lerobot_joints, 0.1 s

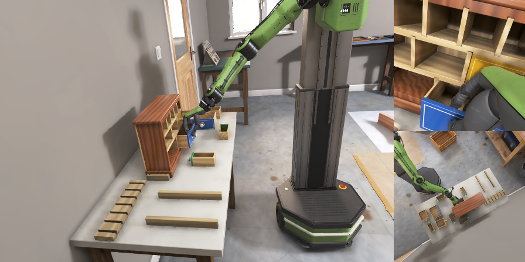R joints -14 51 44 -22 120, 257 -741 107, 37 -16 -91, -12 -99 12, 6, tips 17 32 125, 27 55 125, 4 52 125, -12 54 122. Torso joints 898. Base. Camera 1426 -554 663, -90 -12 -42, -8 99 -11
{"j1.pos": -13.9, "j2.pos": 51.0, "j3.pos": 43.9, "j4.pos": -21.7, "j5.pos": 120.2, "grip.pos": 6, "thumb_x.pos": 16.7, "thumb_y.pos": 32.4, "thumb_z.pos": 124.6, "index_x.pos": 26.7, "index_y.pos": 54.9, "index_z.pos": 125.2, "middle_x.pos": 3.8, "middle_y.pos": 52.3, "middle_z.pos": 125.4, "ring_x.pos": -12.4, "ring_y.pos": 53.6, "ring_z.pos": 122.1, "t1.pos": 897.6, "forward.pos": 0.0, "left.pos": 0.0, "turn_left.pos": 0.0}

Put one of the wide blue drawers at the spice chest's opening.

{"j1.pos": -14.2, "j2.pos": 50.7, "j3.pos": 43.2, "j4.pos": -20.3, "j5.pos": 119.7, "grip.pos": 14, "thumb_x.pos": 16.2, "thumb_y.pos": 29.0, "thumb_z.pos": 123.6, "index_x.pos": 26.8, "index_y.pos": 61.0, "index_z.pos": 125.3, "middle_x.pos": 3.8, "middle_y.pos": 61.8, "middle_z.pos": 125.4, "ring_x.pos": -12.4, "ring_y.pos": 60.2, "ring_z.pos": 121.6, "t1.pos": 897.7, "forward.pos": 0.0, "left.pos": 0.0, "turn_left.pos": 0.0}
